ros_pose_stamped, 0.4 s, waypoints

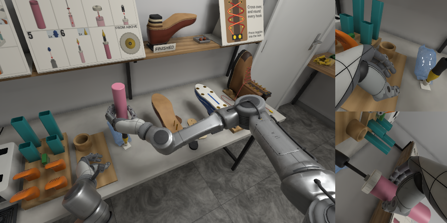R 708 26 238, 99 -10 2, 10 99 0, 40, tips 14 20 134, 25 76 135, 6 76 135, -11 76 131. L 624 142 63, 42 -62 -66, -82 -57 0, 30, tips 15 -28 134, 25 -74 135, 7 -74 135, -11 -44 72. Base. Camera 176 118 713, 64 -37 -67, -44 -89 7
right_pose: {position: {x: 0.7081, y: 0.0265, z: 0.2381}, orientation: {x: 0.035, y: 0.701, z: -0.038, w: 0.712}}
right_gripper: {position: 0.0396}
right_thumb: {thumb_x: 0.0136, thumb_y: 0.0200, thumb_z: 0.1337}
right_index: {index_x: 0.0247, index_y: 0.0756, index_z: 0.1354}
right_middle: {middle_x: 0.0063, middle_y: 0.0759, middle_z: 0.1354}
right_ring: {ring_x: -0.0113, ring_y: 0.0764, ring_z: 0.1313}
left_pose: {position: {x: 0.6240, y: 0.1424, z: 0.0634}, orientation: {x: 0.807, y: -0.423, z: 0.364, w: 0.193}}
left_gripper: {position: 0.0298}
left_thumb: {thumb_x: 0.0148, thumb_y: -0.0277, thumb_z: 0.1340}
left_index: {index_x: 0.0255, index_y: -0.0739, index_z: 0.1350}
left_middle: {middle_x: 0.0069, middle_y: -0.0735, middle_z: 0.1352}
left_ring: {ring_x: -0.0106, ring_y: -0.0436, ring_z: 0.0715}
base: {forward: 0.0000, left: 0.0000, turn_left: 0.000}

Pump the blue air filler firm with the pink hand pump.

right_pose: {position: {x: 0.7081, y: 0.0277, z: 0.3059}, orientation: {x: 0.035, y: 0.700, z: -0.039, w: 0.712}}
right_gripper: {position: 0.0250}
right_thumb: {thumb_x: 0.0126, thumb_y: 0.0530, thumb_z: 0.1247}
right_index: {index_x: 0.0232, index_y: 0.0584, index_z: 0.1308}
right_middle: {middle_x: 0.0056, middle_y: 0.0659, middle_z: 0.1318}
right_ring: {ring_x: -0.0122, ring_y: 0.0724, ring_z: 0.1303}
left_pose: {position: {x: 0.6237, y: 0.1424, z: 0.0635}, orientation: {x: 0.807, y: -0.423, z: 0.364, w: 0.193}}
left_thumb: {thumb_x: 0.0145, thumb_y: -0.0276, thumb_z: 0.1340}
left_middle: {middle_x: 0.0069, middle_y: -0.0736, middle_z: 0.1353}
left_ring: {ring_x: -0.0106, ring_y: -0.0438, ring_z: 0.0713}
base: {forward: -0.0001, left: 0.0001, turn_left: 0.000}
